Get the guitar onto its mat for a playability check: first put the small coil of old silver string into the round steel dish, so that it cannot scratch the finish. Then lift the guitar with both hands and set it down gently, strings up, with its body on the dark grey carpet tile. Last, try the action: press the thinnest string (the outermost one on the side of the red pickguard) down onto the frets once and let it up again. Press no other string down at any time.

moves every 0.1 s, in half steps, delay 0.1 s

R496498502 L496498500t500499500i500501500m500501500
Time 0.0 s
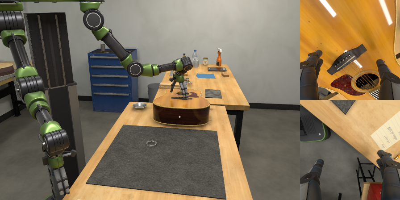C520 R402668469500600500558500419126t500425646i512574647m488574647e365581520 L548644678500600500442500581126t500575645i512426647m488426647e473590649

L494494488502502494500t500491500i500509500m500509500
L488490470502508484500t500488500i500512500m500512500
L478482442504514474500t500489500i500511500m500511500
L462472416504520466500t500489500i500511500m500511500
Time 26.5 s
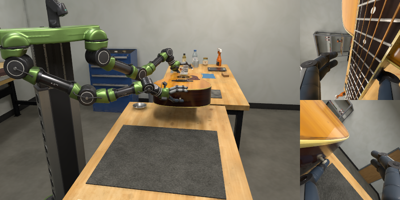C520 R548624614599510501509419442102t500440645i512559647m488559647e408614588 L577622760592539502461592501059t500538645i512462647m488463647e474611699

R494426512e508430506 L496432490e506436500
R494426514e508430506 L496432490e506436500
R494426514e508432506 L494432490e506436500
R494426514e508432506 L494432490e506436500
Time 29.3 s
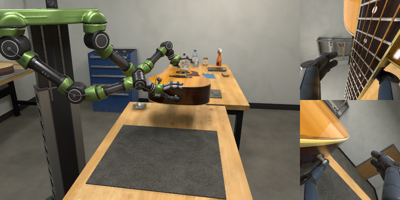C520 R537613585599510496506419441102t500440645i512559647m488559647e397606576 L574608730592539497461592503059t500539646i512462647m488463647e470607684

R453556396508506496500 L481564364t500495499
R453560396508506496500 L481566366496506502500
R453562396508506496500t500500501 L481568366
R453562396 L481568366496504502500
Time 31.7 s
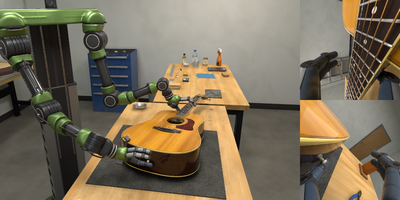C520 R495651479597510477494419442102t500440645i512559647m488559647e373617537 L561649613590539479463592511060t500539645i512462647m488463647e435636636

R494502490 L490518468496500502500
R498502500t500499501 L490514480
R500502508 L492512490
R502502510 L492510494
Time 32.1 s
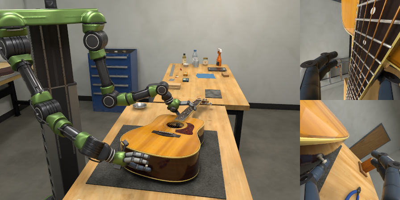C520 R493654475597510476493419442102t500440646i512559647m488559647e373615534 L561654609590538478463592511060t500539645i512462647m488463647e434636635

R502504512t500498500 L492508494
R502504510 L494506494
R500504510 L494504496t500494500
R500506506t500498499 L496506498
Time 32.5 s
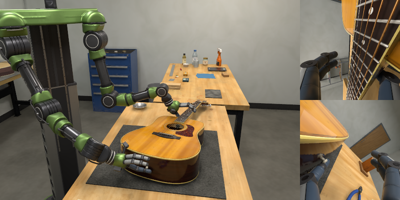C520 R494656476597509476493419442101t500441646i512559647m488559647e374614534 L560657609590538478463592511058t500538645i512462647m488463647e433637635

R500506506t500497499
R500504504t500495499 Lt500499500
Rt500493499 Lt500501500
Rt500493498 Lt500502500
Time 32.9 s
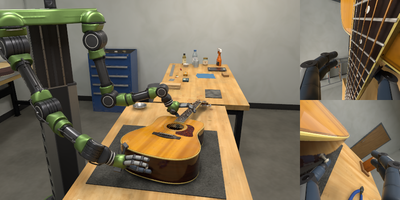C520 R493657476597509476493420440098t500444646i512559647m488559647e375613533 L560657610589539478463592510055t500534645i512462647m488463647e433636635

Rt500492498 Lt500503500
Lt500503500
R496500498t500491498 L492498500498500502500t500508500i500496500m500495500
R488500482t500491498 L482500508500502506500t500509500
R480494464t500491498 L476498514502504510500t500509500
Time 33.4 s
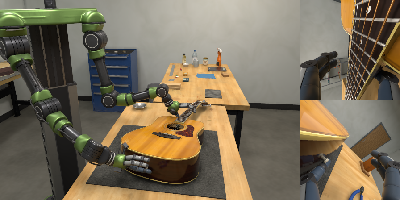C520 R494657475597509476493421440100t500442646i512559647m488559647e375613532 L560657610589539478462592510059t500537645i512461647m488462647e434636635

R470482446 L476496516506508514500t500506500
R466466438t500494501i500509500m500509500 L478494514510512518500t500501500
R468452442t500497502 L482494512512514520500t500498500
R474450452t500499501 L482494512512514522500
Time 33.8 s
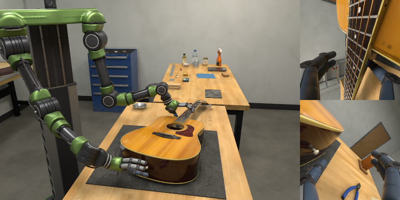C520 R490655468597509477493421439112t500432644i512561647m488561647e375610528 L557658611585546475456589515070t500546645i512459647m488458647e434636636

R480456464 L482494514512514524500t500498500
R486468478 L480494514512514522500
R492480488 L480494512512514522500
L482496510510510516500
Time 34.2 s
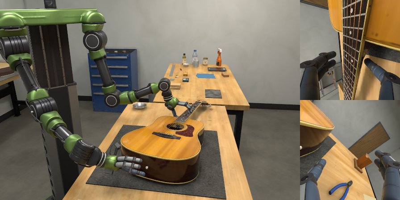C520 R487648461597509477493421439119t500431645i512568647m488568647e373609525 L554657613576559472447581525068t500544645i512459647m488458647e439635635

L488496506506506510500
hold
hold
hold
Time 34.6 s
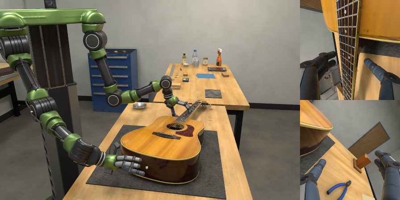C520 R487647460597509477493421439119t500431645i512568647m488568647e373608524 L552657615570565471442576531068t500543645i512459647m488458647e441635635

L498502500500502500500
L500508500502502500500
L500512500
L498512500
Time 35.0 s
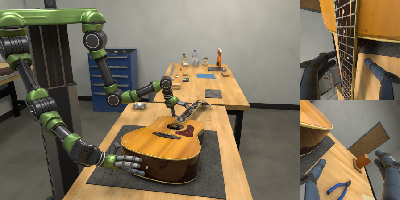C520 R487647460597509477493421439119t500431645i512568647m488568647e373609524 L552659615570566471442575532068t500543645i512459647m488458647e441635635

L496510500
L496510500
L496510500
L496510500
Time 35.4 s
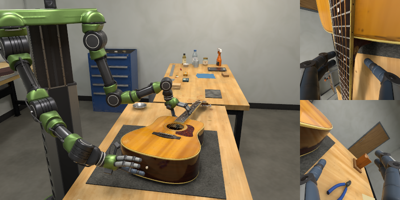C520 R487647460597509477493421439119t500431645i512568647m488568647e373609524 L552661615570566471442575532068t500543645i512458647m488458647e441635635

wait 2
Li500503500m500501500
Li500504500
Li500505500
hold
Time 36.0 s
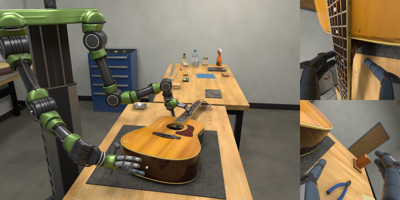C520 R487647460597509477493421439119t500431645i512568647m488568647e373608524 L552662614570565471443575532070t500543645i512455647m488457647e440635635

L498492502i500506500
L498478502
L492464510500500498500t500509500i500496500m500491500
L480452520496500494500t500517500i500484500m500482500
L464450534494500486500t500517500i500481500m500483500
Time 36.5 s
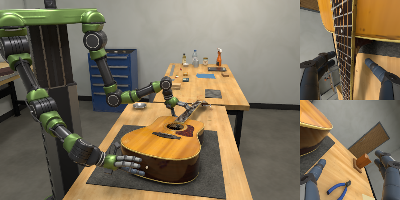C520 R487647460597509477493421439119t500431645i512568647m488568647e373608524 L551658615570565471443576532077t500548646i512455647m488453647e441635635

L446454548490500480500
L440462552490500478500
L446470546492498480500i500499500
L462480532494498486500
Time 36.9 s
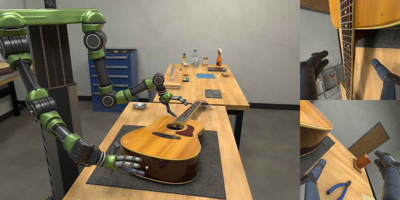C520 R487647460597509477493421439119t500431645i512568647m488568647e373609524 L544651623576556468451583528105t500562646i512439647m488440647e431637638

hold
hold
hold
hold
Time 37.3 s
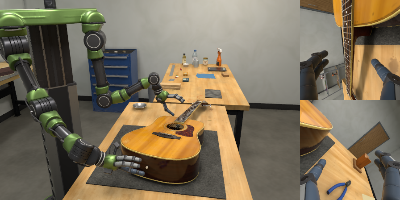C520 R487647460597509477493421439119t500431645i512568647m488568647e373608524 L541649625579552468455585526105t500562646i512439647m488440647e424638638

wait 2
L496498502
hold
L496498504
hold
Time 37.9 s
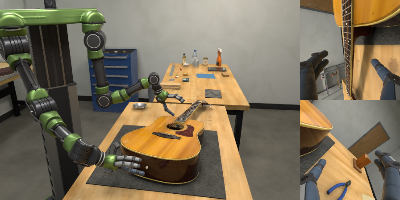C520 R487647460597509477493421439119t500431645i512568647m488568647e373608524 L540649625579552468454585526105t500562646i512439647m488440647e424638638

hold
hold
L498498500
hold
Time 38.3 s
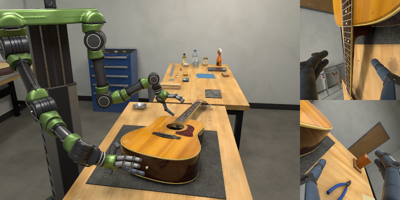C520 R487647460597509477493421439119t500431645i512568647m488568647e373608524 L540649626579552468454585526105t500562646i512439647m488440647e424638638

hold
hold
hold
hold
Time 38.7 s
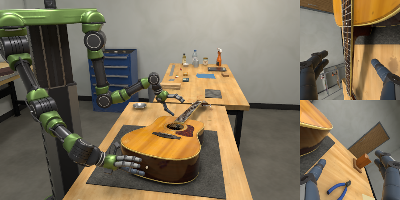C520 R487647460597509477493421439119t500431645i512568647m488568647e373608524 L540649626579552468454585526105t500562646i512439647m488440647e424638638

hold
hold
hold
hold
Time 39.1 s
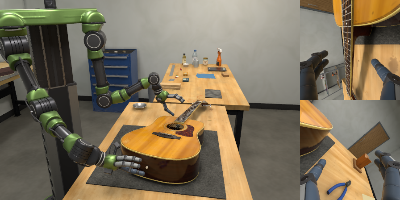C520 R487647460597509477493421439119t500431645i512568647m488568647e373608524 L540649626579552468454585526105t500562646i512439647m488440647e424638638

done
